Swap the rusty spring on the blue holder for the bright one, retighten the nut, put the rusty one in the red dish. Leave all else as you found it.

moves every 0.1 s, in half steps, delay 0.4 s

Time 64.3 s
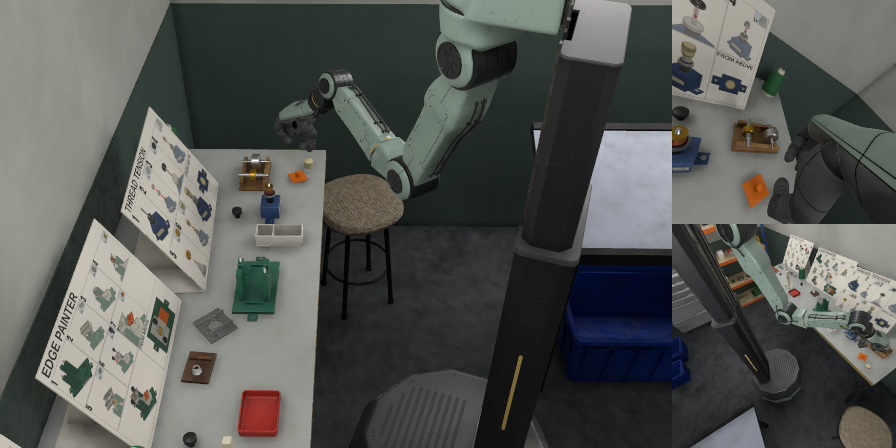C541 R467793668500600501418500557016t522532629i523581630m508552589r487549579e540752585

R459498415
R468498432
R477498451
R488500473
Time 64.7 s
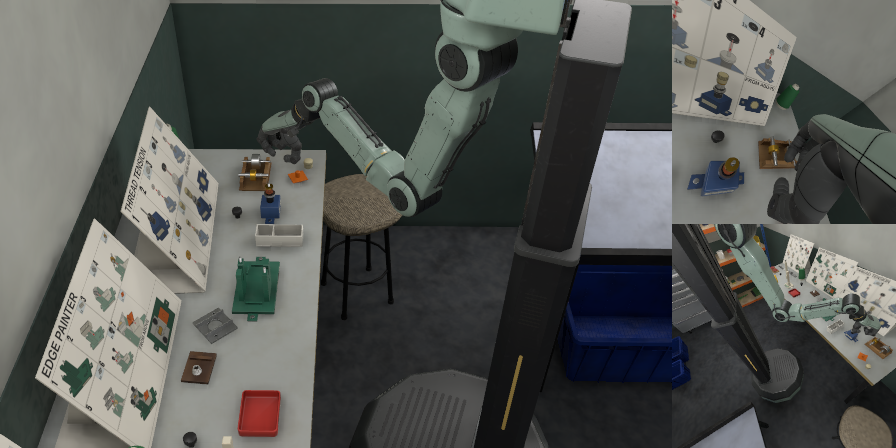C541 R458789648501600501418500557016t522532629i523581630m508552589r487549579e540755574

hold
hold
hold
hold
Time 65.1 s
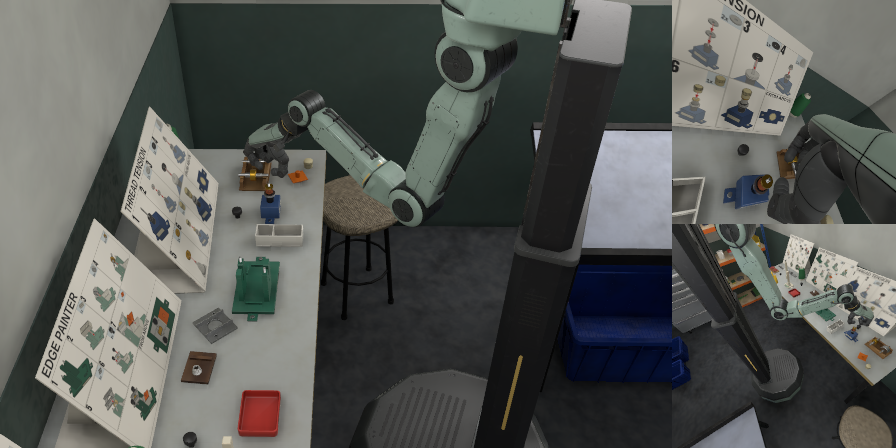C541 R451789634501600501418500557016t522532629i523581630m508552589r487549579e541757568

hold
hold
R502516502
R502532502
R502540502
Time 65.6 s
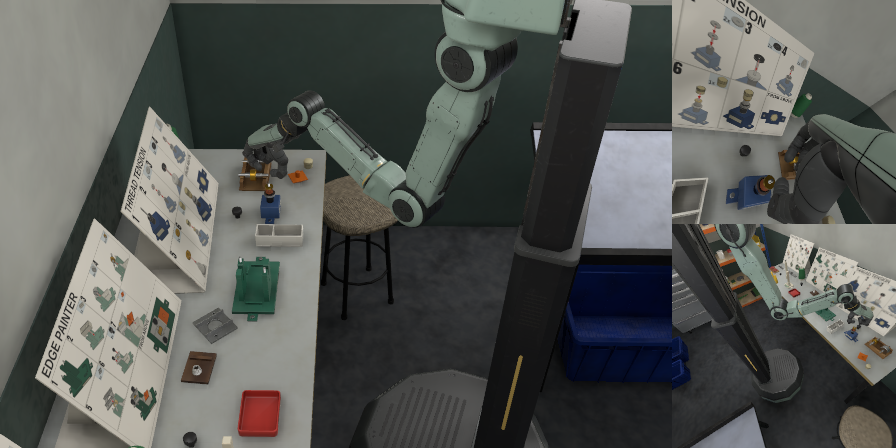C541 R451789634501600500418500557016t522532629i523581630m508552589r487549579e541757568

R500542500
R500536500
R500526500t500502500i500498500
R500514500t500505500i500495500
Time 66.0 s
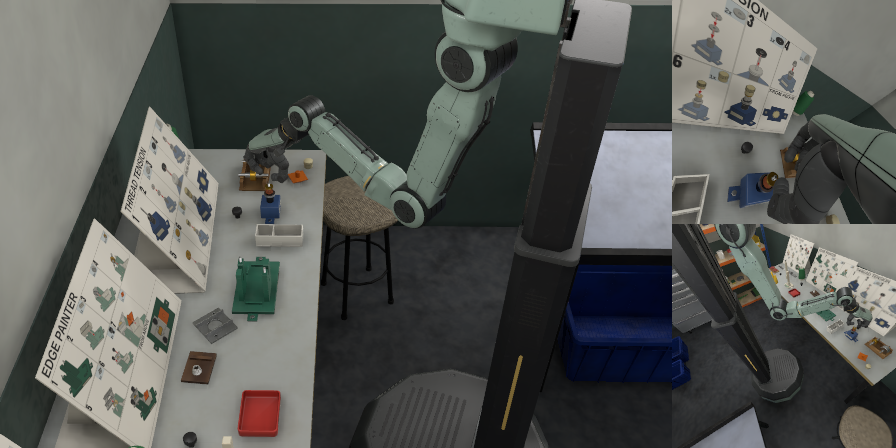C541 R451794635501600500417501556016t522532629i523581630m508552589r487549579e542757567

hold
Ri500495500
Ri500495500
R500500500498500500500t500501500i501495500
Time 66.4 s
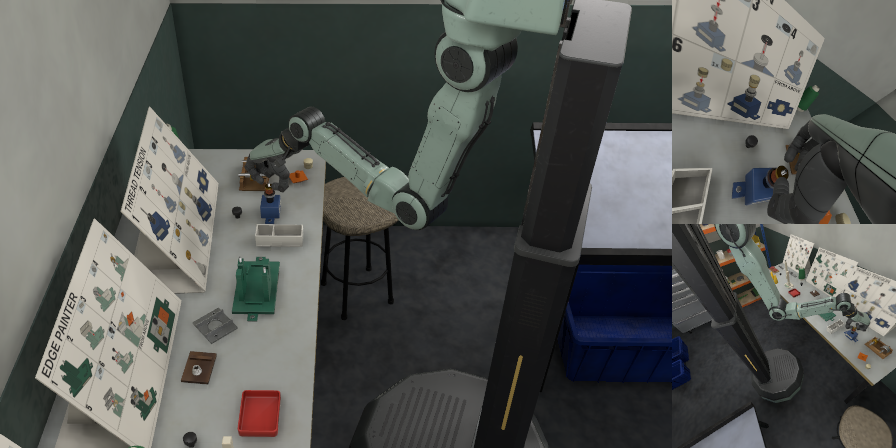C541 R451801635501600500417500557014t522533629i523580631m508552589r487549579e543757566

Rt500497500i501495500
Ri500495500
Rt500500499i500499499
Rt500504499i500498498m500500498r500500498
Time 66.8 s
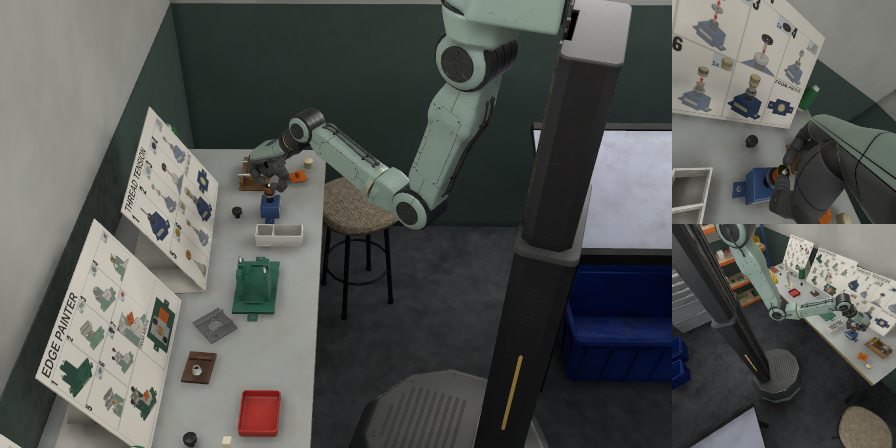C541 R451801635501600500417500556007t522537629i524573631m508552589r487549579e543757566

Rt501505499m500500496r500500496
Ri501497499
Rm500500496r500500497
R500502500t500504499m500500496r500500497
